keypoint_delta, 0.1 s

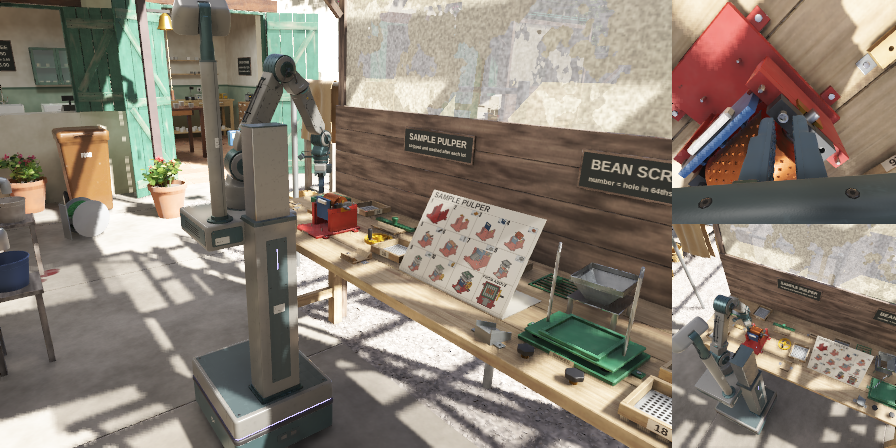R -62 491 1984, 0 100 0, 7 0 100, 14. Base. Camera 652, 0 31 95, 100 0 0

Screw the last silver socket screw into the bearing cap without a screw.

R500500500516500503484500497
